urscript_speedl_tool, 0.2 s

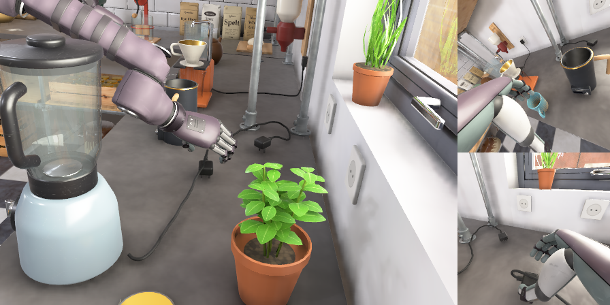R -25 404 851, 11 81 58, 99 -9 -7, 59, tips 15 5 140, 21 79 140, 4 79 140, -12 81 136, -27 83 121. L -321 277 1152, 0 100 0, -77 0 -64, 114, tips 15 24 137, 21 -109 141, 4 -109 141, -13 -110 136, -28 -111 118. Camera 1390, 3 44 90, 100 -7 0

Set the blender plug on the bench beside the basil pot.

speedl(in_tool([-0.031, -0.007, 0.053, 0.05, 0.02, -0.03]), a=5) # right
rq_move(121) # right
set_thumb([0.000, 0.000, 0.000]) # right
set_index([0.000, 0.000, 0.000]) # right
set_middle([0.000, 0.000, 0.000]) # right
set_ring([0.000, 0.000, 0.000]) # right
set_little([0.000, 0.000, 0.000]) # right
speedl(in_tool([0.000, 0.000, 0.000, 0.00, 0.00, 0.00]), a=5) # left
rq_move(0) # left
set_thumb([0.000, 0.000, 0.000]) # left
set_index([0.000, 0.000, 0.000]) # left
set_middle([0.000, 0.000, 0.000]) # left
set_ring([0.000, 0.000, 0.000]) # left
set_little([0.000, 0.000, 0.000]) # left
